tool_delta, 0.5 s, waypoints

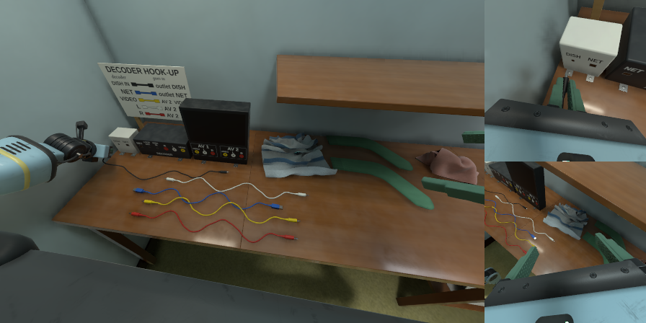R 352 199 190, -29 60 74, 75 -34 57, 110. L -578 489 521, -18 70 69, 97 23 2, 11. Base. Head 9 47. Camera 565, 0 73 68, 100 0 0

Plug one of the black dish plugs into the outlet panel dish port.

R500500500 L508502526492501515489 B500500500
